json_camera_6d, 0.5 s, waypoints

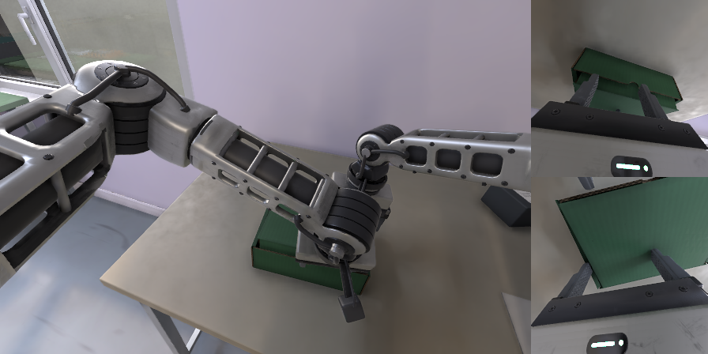R 171 106 549, -10 76 64, -96 -24 13, 105. L 112 162 465, 8 53 84, -98 -10 16, 71. Base. Camera 519, 0 -79 -62
{"right": {"position": [0.171, 0.106, 0.549], "rotation": [-0.253, 0.602, -0.758, -0.962, -0.239, 0.131], "gripper": 0.105}, "left": {"position": [0.112, 0.162, 0.465], "rotation": [-0.171, 0.840, -0.515, -0.982, -0.104, 0.155], "gripper": 0.071}, "base": [0.000, 0.000, 0.000]}

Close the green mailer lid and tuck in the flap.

{"right": {"position": [0.173, 0.101, 0.550], "rotation": [-0.254, 0.597, -0.761, -0.959, -0.254, 0.121], "gripper": 0.105}, "left": {"position": [0.071, 0.128, 0.486], "rotation": [-0.259, 0.764, -0.591, -0.964, -0.163, 0.211], "gripper": 0.081}, "base": [0.000, 0.000, 0.000]}
